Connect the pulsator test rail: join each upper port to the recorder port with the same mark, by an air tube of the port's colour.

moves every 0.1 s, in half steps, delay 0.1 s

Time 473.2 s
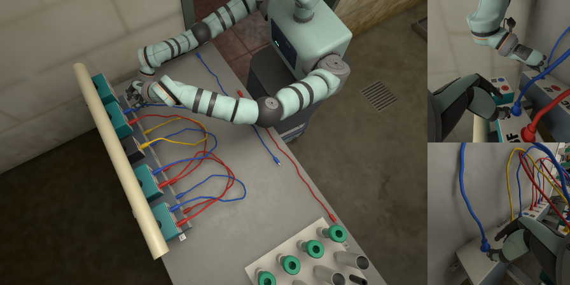C570 R415709368426566489546539420011t513523604i513556605m505536562e479694442 L423672346436571472549510414012t513478604i513444606m505463562e533651326

R505494503 L508496503
R508484505 L518492505
R515470510 L533486507
R522450517 L557478511
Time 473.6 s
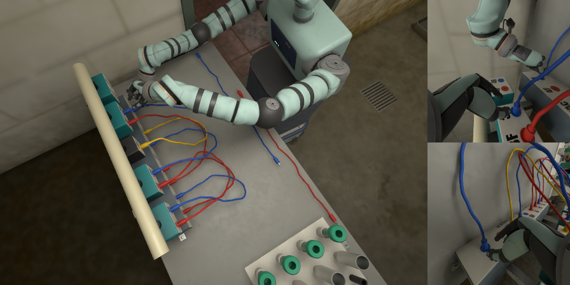C570 R416708368426566489546539420011t513523604i513556605m505536562e479694443 L425671347436571472550511414012t513478604i513444606m505463562e536650323

R528432523 L576474516
R531420522e494480498 L571476516e546468466
R530412520 L557482511e537474476
R525404516 L533490507
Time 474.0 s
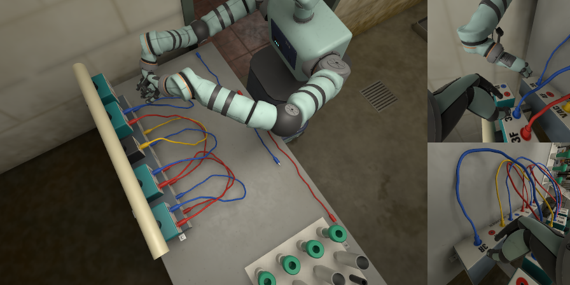C570 R421695372425566489546539420011t513523604i513556605m505536562e478693444 L438667349435571472550511414012t513478604i513444606m505463562e545643315

R522402514 L514494504
R520404513
R518414512
R513440509
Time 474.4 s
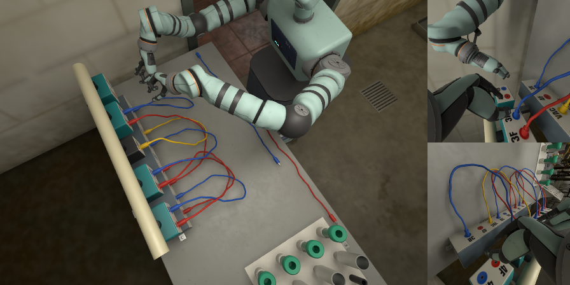C570 R426675375426566489546539420011t513523604i513556605m505536562e475682443 L442666350436571472550511414012t513478604i513444606m505463562e548641314

R508466505
R505484503
hold
hold
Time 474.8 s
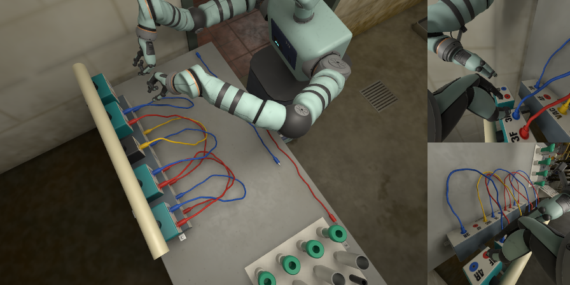C570 R427666376426566489546539420011t513523604i513556605m505536562e475676442 L442666350436571472549511414012t513478604i513444606m505463562e548641314

hold
hold
B495502501
B486507502
B476512503
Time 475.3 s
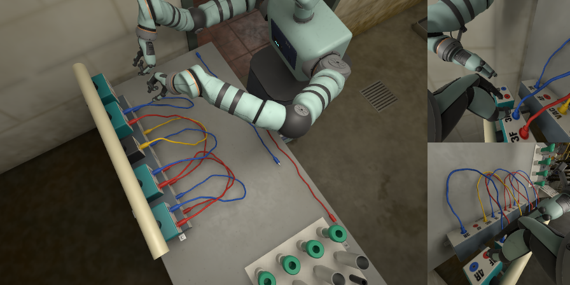C570 R428667376426566489546538420011t513523604i513556605m505536562e476676442 L443666350436572472550510414012t513478604i513444606m505463562e549641314

B467516505
B459520506
B452523507
B447526508
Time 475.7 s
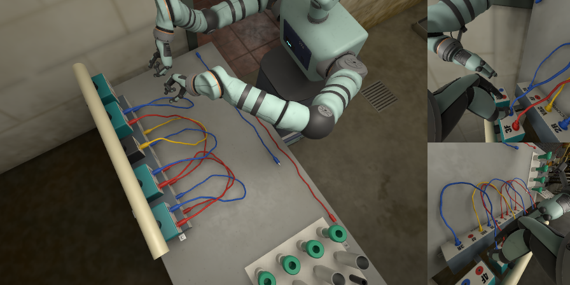C570 R444666373426566488547539421011t513523604i513556605m505536562e491676440 L460666348436571471551510414012t513478604i513444606m505463562e567641313

B443527509
B442528509
B441528509
B443527508
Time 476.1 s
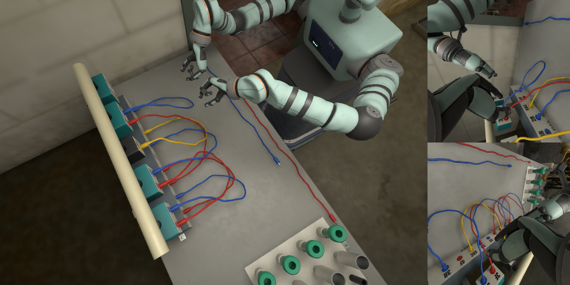C570 R478666369426566486549539422011t513523604i513556605m505536562e526676437 L494666343437571469553511416012t513478604i513444606m505463562e605641312

L501498503 B447526508
B452524507
B458520506
B466516505
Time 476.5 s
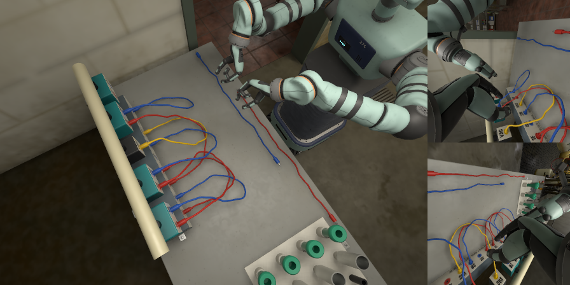C570 R505666366426566484551539423011t513523604i513556605m505536562e550676435 L522666341438571468555511417012t513478604i513444606m505463562e632641312

B475512504
B484508503
hold
hold
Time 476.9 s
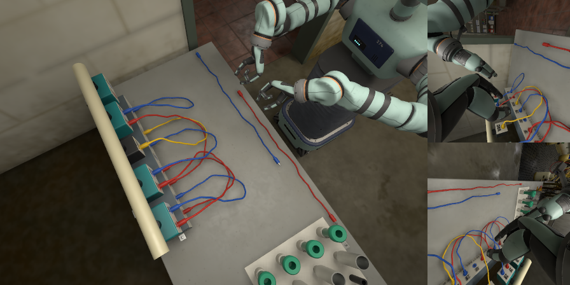C570 R517666365427566483552539424011t513523604i513556605m505536562e559676434 L534666340438571467556511418012t513478604i513444606m505463562e641642313

hold
hold
hold
hold
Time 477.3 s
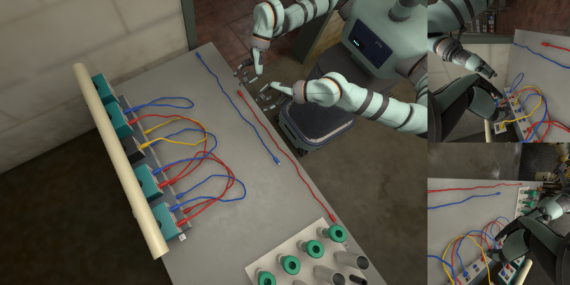C570 R515666365427566483552538424011t513523604i513556605m505536562e558676434 L532666340438572467556510418012t513478604i513444606m505463562e641641312

hold
hold
hold
hold
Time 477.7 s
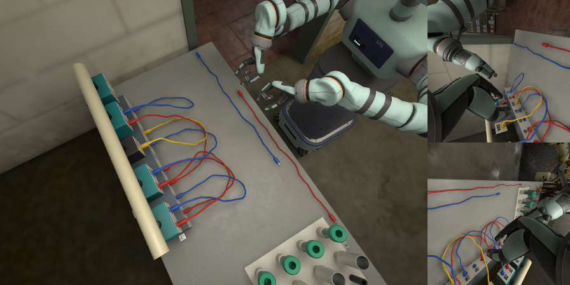C570 R516666365427566483552539424011t513523604i513556605m505536562e558676435 L533666340438571467556511418012t513478604i513444606m505463562e641641312

R506500506497506501500 L512500493500494500500
R506504509496512502500 L523504479500488500500
R507510512494522501500 L536512464498480499500
R509516515492530502500 L547516450498474499500
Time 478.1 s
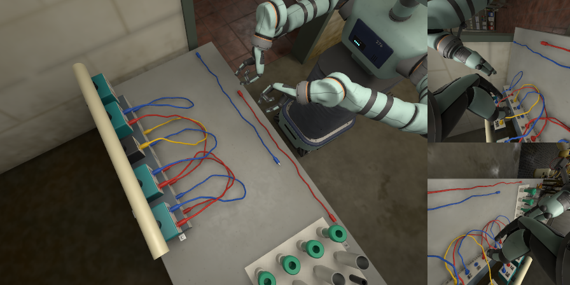C570 R516667366426565486548538421011t513523604i513556605m505536562e558678435 L535667338440572464560511421012t513478604i513444606m505463562e644640311

R510520518491534503500 L553518444499470497500
R508520517491536503500 L554520442498468496500
R508520517492536502500 L554520440498466496500
R510520518492536502500 L553520437499466497500
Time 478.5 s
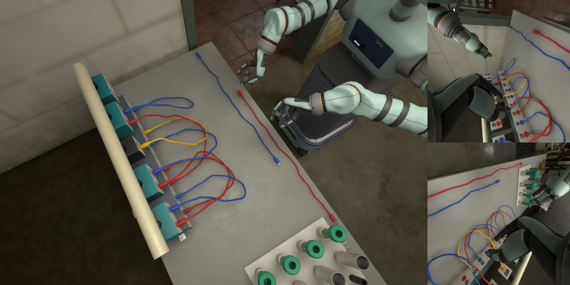C570 R517672369422563501526533409011t513523604i513556605m505536562e558685438 L546672325450572451576509435012t513478604i513444606m505463562e654638307

R508520517491536503500 L553520437499466497500e534498489
R507520519491536503500 L554520440498466496500
R508520520492536502500 L553518441498468496500
R507520519492536502500 L554520440499468497500
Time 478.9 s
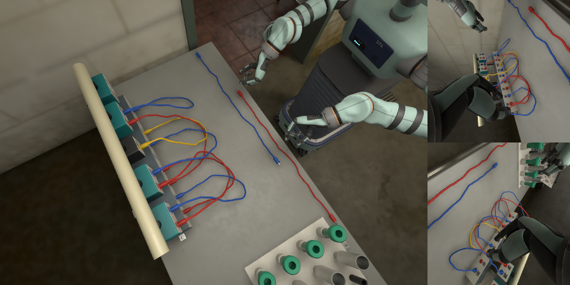C570 R519677374424562520495525403011t513523604i513556605m505536562e559692439 L560677308468572439591507460012t513478604i513444606m505463562e666638302

R506520516491536503500 L553520437498466496500
R508522517491536503500 L552520439498466496500
R506520520491536503500 L552520439499466497500
R506520520491536503500 L552520439499466497500
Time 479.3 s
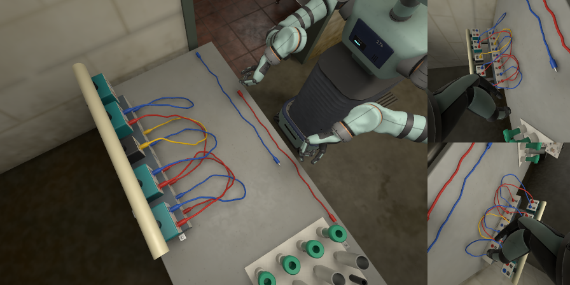C570 R520682377430563534472519406011t513523604i513556605m505536562e562697438 L571682295483572433598505481012t513478604i513444606m505463562e671640301

R507518519491536503500 L552520439498468496500e517504497
R507518519492536502500 L552518439497468498500
R506518520492538502500 L552518439497466498500
R506520520491538503500 L552520439498466496500
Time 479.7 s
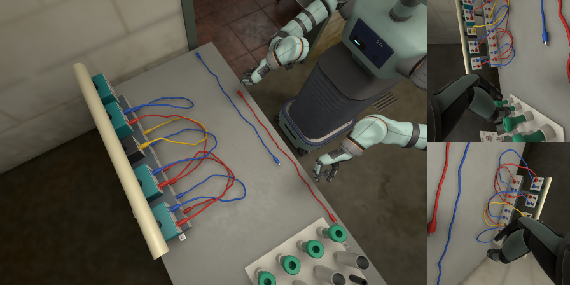C570 R521687382440565547446511416011t513523604i513556605m505536562e566702435 L583687281502572430600503506012t513478604i513444606m505463562e677641299

R504520519492536505500 L551518437498468496500
R504520519492536505500 L552520439498468496500
R507522519491536503500 L552520439498466499500
R507524519492532502500 L548524441498468499500
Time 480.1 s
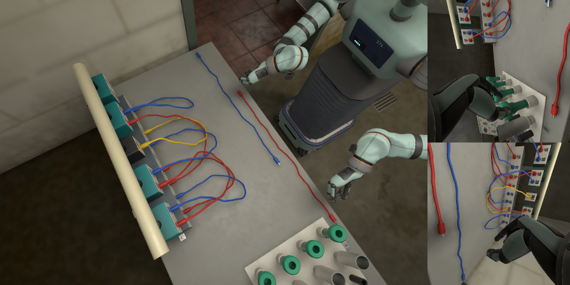C570 R523693386455567559422504437011t513523604i513556605m505536562e573708430 L597693264524571433594501534012t513478604i513444606m505463562e681645298

R503540517494526501500 L538540456499476497500e489508498
R501560513496518502500 L526558471499484497500
R500576507497510501500 L512574486498492499500
R501584503e499530535 L504584498
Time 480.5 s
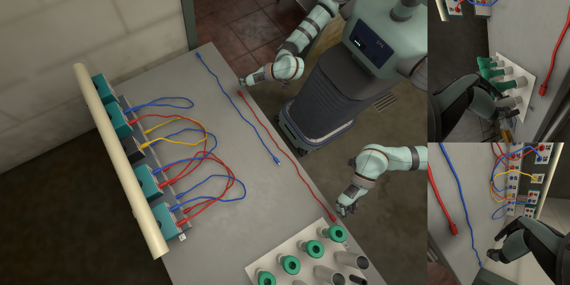C570 R524702389465569563413500451011t513523604i513556605m505536562e576713431 L604702256535570438588500548012t513478604i513444606m505463562e680646298

R501570503 L502570504
R502548504 L501546506
R502524504 L502520504
L501504503
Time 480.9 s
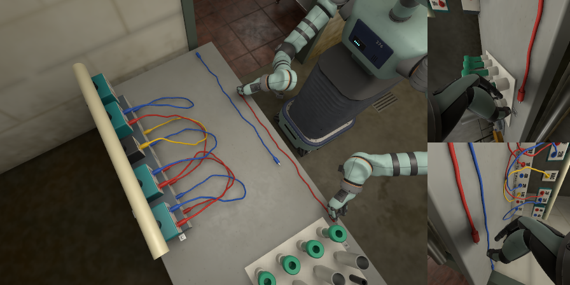C570 R524718389466569563412500453011t513523604i513556605m505536562e576719437 L604718255536570438587500549012t513478604i513444606m505463562e676652296

L501498503
hold
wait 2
L501494503
L499494504
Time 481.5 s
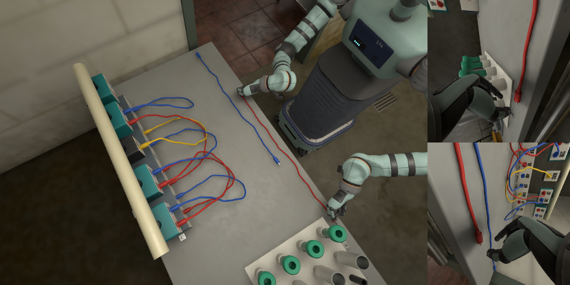C570 R524719389466570563412500452011t513523604i513556605m505536562e576719437 L604719255535570438587500549012t513478604i513444606m505463562e676652296

L499494504
hold
hold
R500510500499496502500 L498510499
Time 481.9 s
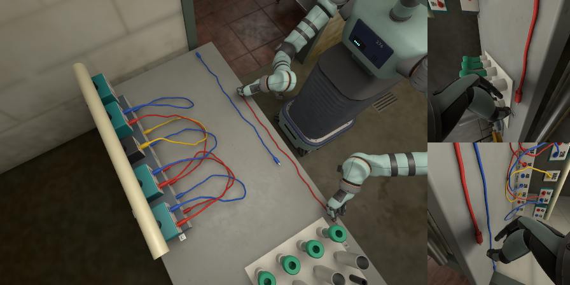C570 R524719389466570563412500452011t513523604i513556605m505536562e576719437 L604719255535570438587500549012t513478604i513444606m505463562e676652296

R498526499499494502500 L496524495
R496532499500494500500 L496530495
R496532499500494500500 L499530494
R499526502 L498524499
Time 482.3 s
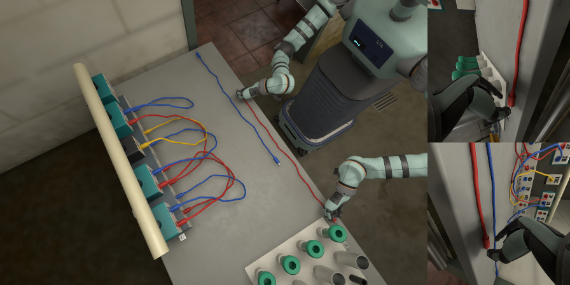C570 R523726388463569562414500448011t513523604i513556605m505536562e575720441 L603726253535570438587500549012t513478604i513444606m505463562e673656296

R501518503t500503500i500498500 L502516501t500498500i500504500
R501508503t500505500i500495500 L502506501t500496500i500506500
R501502503 L501500503t500496500
Rt500505500i500495500 Lt500496500i501506500
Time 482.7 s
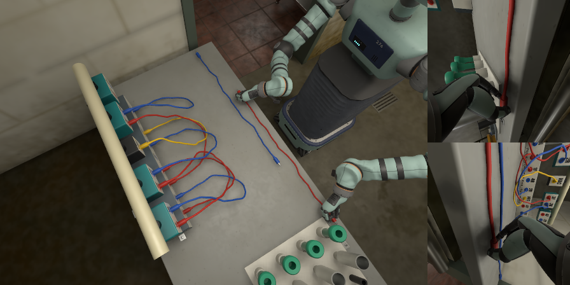C570 R523729388462569561415500448007t512526605i513554606m505536562e575721442 L603729253535570438587500549007t513475604i513448606m505463562e672657296

Rt500505500i500494500 Lt500496500i501506500
Ri501494500 Lt500497499i501505498
Rt501508497i501491497m500500499 L501498503t501489496i502514494m500500498
R501500503500498500500t502517493i503483492m500500497 Lt502480492i504520490m500500497
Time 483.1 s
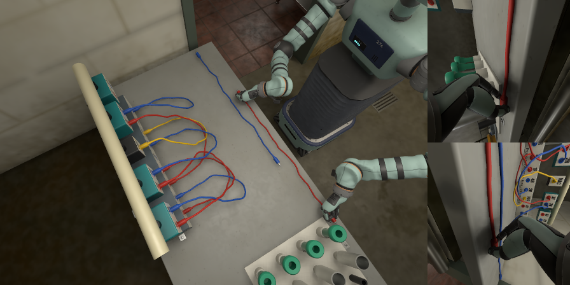C570 R523729388462569561415500448004t512528605i513552606m505536562e575721442 L603729253535570438587500549005t513474604i513450606m505463562e672657296

R502496501t503523489i505476488 L501494503t501487496i502513495
R507478497t503522490m500500497 L499476509t502485495i503514494m500500497e496490502
R507458493t503519492i504480491m500500497 L496456514t501490497i501509497m500500497e502478504
R508446491t501512496i502486495 L495446516e502478504
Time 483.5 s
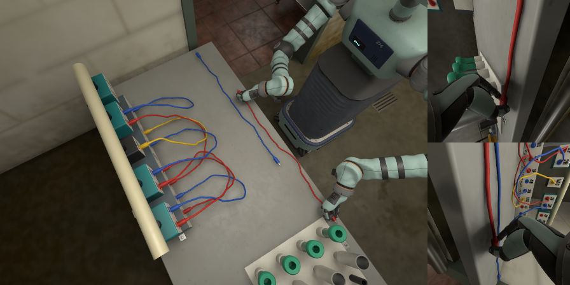C570 R523726387462569561415500447002t512529604i513550605m506537559e575721441 L603726254535570438587500549004t513474604i514452605m505463559e672656296

R511446490t501509497i502489496m500500497 L495446516i501509497m500500497e498482503
R506466494 L496464509
Rm500500497
Rt502511497i502489497 Lm500500498
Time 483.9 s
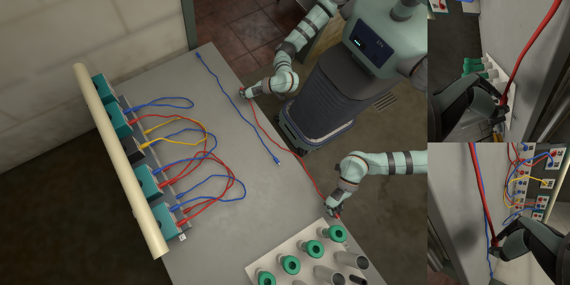C570 R524718385462569561415500447003t512528604i513551605m506537556e576717436 L602718256535570438587500549004t513474604i514451605m505463556e673652297

hold
R502496504m500501498
Lt502490497m500499498
hold
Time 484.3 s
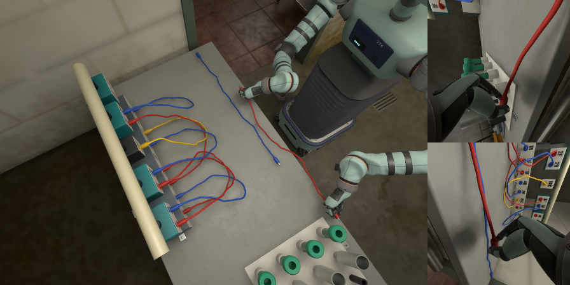C570 R524718385462569561415500447003t513529604i514551606m506537554e576718436 L602718256535570438587500549004t513474604i514451605m505463554e673652297

R502494501 L499492504
R501482503500496500500 L499480509499504502500
R501464506501490498500 L496462514501510503500
R501436506504482498500e479476499 L492434523502518504500
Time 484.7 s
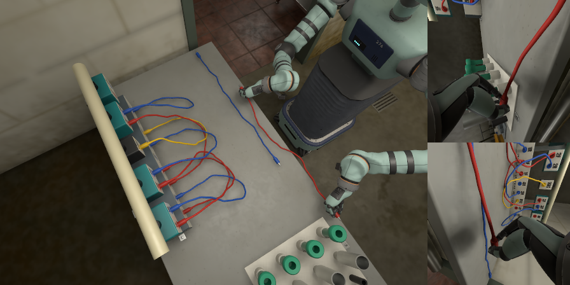C570 R524716385461569560416500445003t513529604i514551606m506538553e576717436 L601715257533570437588500547005t513474604i514451605m505462553e674651297

R501412506507476497500e476466494 L489412531503526507500
R502400508508472495500e477460487 L487400534503530507500t502489497i501511496
R501398510508472495500t501513496i502486495e478456486 L486398536503530507500t502487496i502513495
R499406509509472497500t501515495i502484494 L481404540504530505500t502484495i502515494
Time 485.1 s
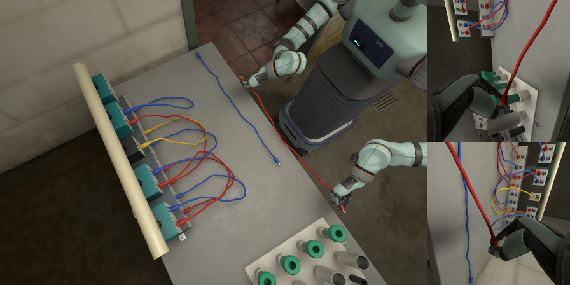C570 R524697386452568555428505431003t513529604i514551606m506538553e572711434 L598696263517572433596504528005t513474604i513451605m505462553e684646298

R497416508508472498500t502518493i503482492 L477414547504530505500t502482493i503517492
R493436510507472497500t502520492i503480491 L466436559503530507500t502484494i503516493
R490458512508472495500t503522491i504478490 L453458572505528508500t502482494i503517493
R487476513508474495500t503523490i501477489 L445474581505528508500t502484495i503515494
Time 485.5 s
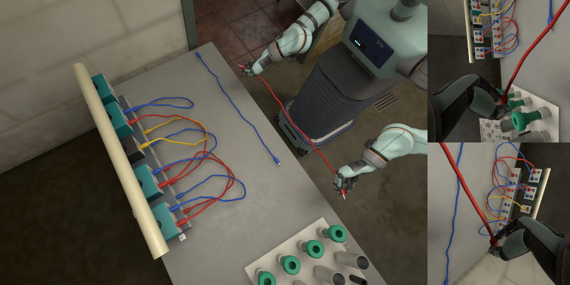C570 R522681387442566548445512417002t512529604i517550606m506538553e568703432 L590681275498575433600508506004t513473604i513451605m505462553e688642299

R487482513507474497500t504516494i499483493 L441482586503528507500t501487496i502513495e459486504
R488484511507472497500t504510497i501490497m500500499 L441484586503528507500t502485495i503515494e455484506
R490484512507474497500 L443484587504528505500t502487496i502513495
R487484513507474497500 L443484587504528505500t502485495i503515494
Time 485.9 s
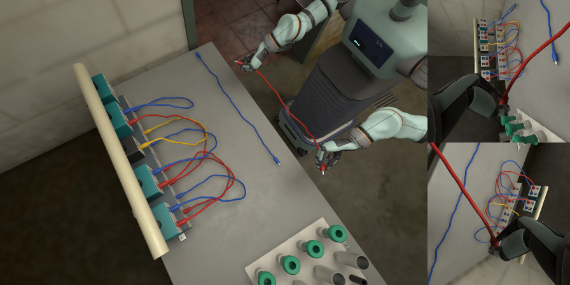C570 R519677389434565537466519408003t513529604i513551606m506538552e563700437 L575677296479576438598513482004t513473604i514451605m505462553e678639300

R487484513508474495500i502489496 L441484586505528508500t502482493i502518492
R487486513506474494500e481484526 L441486586505530508500t503480492i503520491
R487486513505472496500 L441484586503530507500t503478491i501522489
R487484513507472497500 L441484586503528507500i497522489e441494517
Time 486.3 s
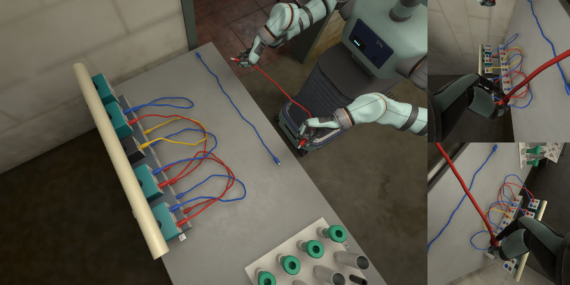C570 R515675391430565528484524404003t514528604i513551605m506538552e560697440 L562674312464576446592517464002t511472603i518452605m505462553e670638302

R487484513507474497500 L441484586505528508500t506479491i502522489e439496520
R488484511508474495500 L441484586505530508500i504521490e438500522
R488484511508474495500 L442486584503528507500
R487482513507474497500t500511496 L442484584503528507500
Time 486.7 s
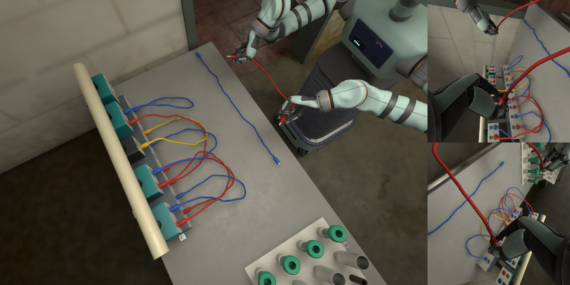C570 R512672393427566517505530405003t514528604i513550605m506538552e558694444 L548672331450575457581523446003t512473604i513452605m505462553e657636306

R488484514507472497500 L442484584505530508500
R488484511507472497500 L441484583505528508500
R488484511508474495500t501511497 L441484583503528507500
R488484511508474495500t502512497i502488496m500500501 L441486583503528507500
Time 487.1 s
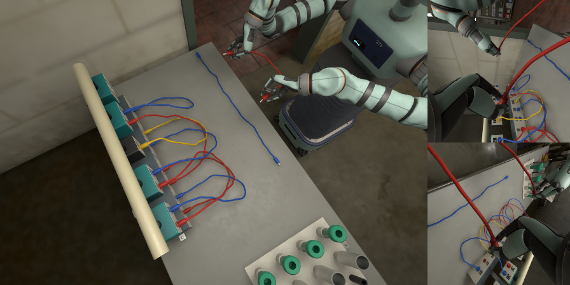C570 R508669394426567505526535410003t513528604i513550605m506538552e555689446 L534669350439574471567527431003t513473604i513452605m505462553e643637313

R488484511507474497500t501511497i501489496 L442486581505528508500
R491484511506478499500t502513495i502487495e492474512 L452488569505524508500
R493486507504482498500t501511496i501489496e491476513 L465488554503518507500
R498490506e496486507 L481490533502512504500
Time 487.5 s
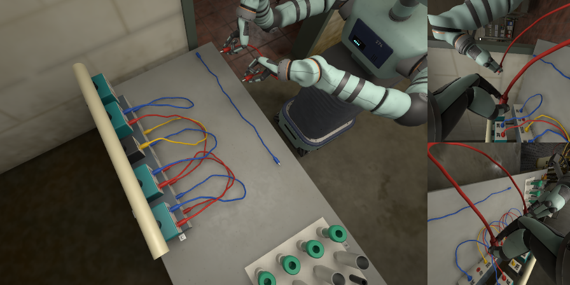C570 R505666396428569495543538418003t513528604i513550605m506538553e553683449 L522666367432572486551532420003t513473604i513452605m505462553e630642322

R502494504501496498500 L494496513
L501496503
Lt504485495i503515494
Lt503491497i501509497
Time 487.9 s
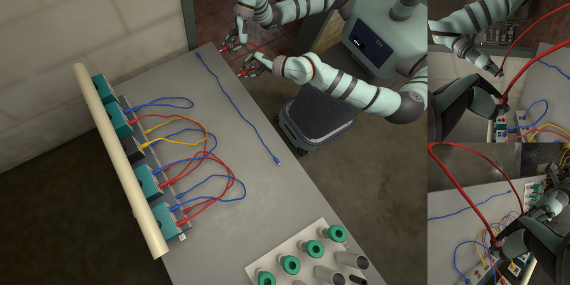C570 R505666397429570493546538420003t513528604i513550605m506538553e552681450 L519666370431571489547533418003t513473604i513452605m505462553e626645325

hold
hold
Lt501490497
R506496499 L507498500
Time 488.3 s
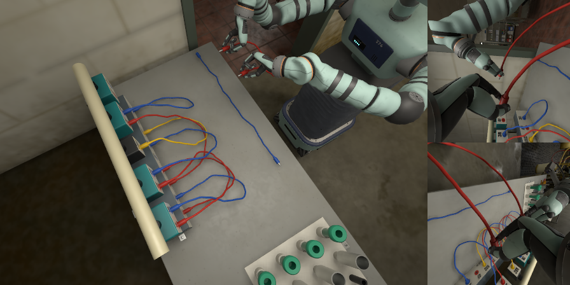C570 R505666397429570493546538420003t513528604i513550605m506538553e552681450 L519666370431571489547533418004t515473604i513451605m505462553e626645325

L508498498
hold
hold
hold
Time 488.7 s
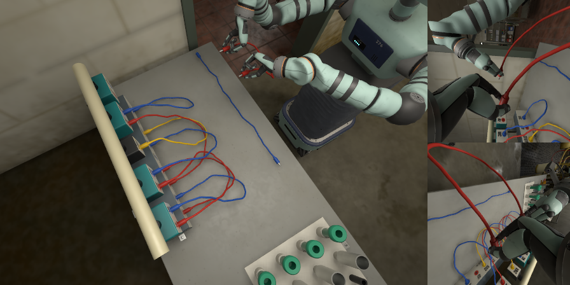C570 R505666396429570493546538420003t513528604i513550605m506538553e553681450 L520666370431571489547533418004t515474604i513451605m505462553e627645324

R504496501
R510496492 L509498494
R513496484501500503500 L513498484498502499500
R515496481 L515496481
